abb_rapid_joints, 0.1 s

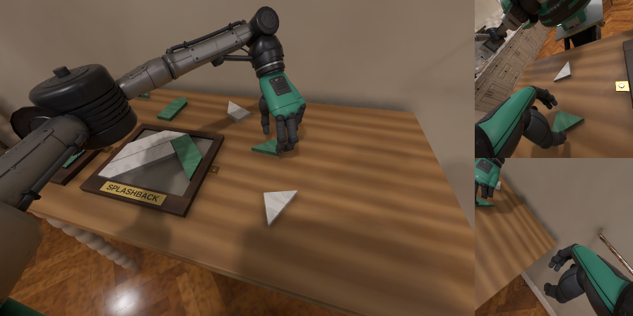R joints 89 82 -49 111 93 -79 9, 499 -336 175, 0 0 -100, 94 35 0, 32, tips 15 24 124, 24 70 126, 6 71 126, -10 40 66, -22 39 60. L joints 99 23 -81 63 120 -100 -94, 536 65 40, 0 0 -100, 76 65 0, 55, tips 15 -12 125, 24 -82 125, 6 -82 125, -10 -40 66, -21 -39 60. Torso joints 170. Base. Head 17 34. Camera 180 26 351, 64 24 -73, 29 -96 -7
T_ROB_R: MoveAbsJ [88.8,82.4,-49.2,111.1,92.9,-79.0,8.8], vmax, fine, tool0;
T_ROB_R: g_MoveTo 31.6;
T_ROB_R: Set_thumb [14.7,23.6,124.4];
T_ROB_R: Set_index [23.6,69.9,125.8];
T_ROB_R: Set_middle [6.2,70.5,125.7];
T_ROB_R: Set_ring [-10.0,40.5,66.2];
T_ROB_R: Set_little [-21.6,38.8,60.1];
T_ROB_L: MoveAbsJ [99.3,22.6,-80.8,62.6,120.5,-100.4,-94.4], vmax, fine, tool0;
T_ROB_L: g_MoveTo 54.6;
T_ROB_L: Set_thumb [15.1,-12.1,124.5];
T_ROB_L: Set_index [23.5,-81.5,125.4];
T_ROB_L: Set_middle [6.2,-81.8,125.5];
T_ROB_L: Set_ring [-9.9,-40.4,66.1];
T_ROB_L: Set_little [-21.4,-39.5,59.5];
Set_torso [169.6];
Set_base [0.0,0.0,0.0];
Set_head [17.1,34.5];

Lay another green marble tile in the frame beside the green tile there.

T_ROB_R: g_MoveTo 31.9;
T_ROB_R: Set_thumb [14.6,23.3,124.4];
T_ROB_R: Set_index [23.5,70.2,126.0];
T_ROB_R: Set_middle [6.1,70.6,125.7];
T_ROB_R: Set_ring [-10.0,40.5,66.3];
T_ROB_R: Set_little [-21.4,38.8,60.2];
T_ROB_L: MoveAbsJ [98.6,22.8,-80.7,62.7,120.2,-99.8,-95.0], vmax, fine, tool0;
T_ROB_L: g_MoveTo 54.3;
T_ROB_L: Set_thumb [14.6,-12.0,124.4];
T_ROB_L: Set_index [23.5,-81.7,125.5];
T_ROB_L: Set_middle [6.2,-81.8,125.4];
T_ROB_L: Set_ring [-9.9,-40.4,66.4];
T_ROB_L: Set_little [-20.8,-39.4,59.2];
Set_base [0.0,-0.1,0.0];
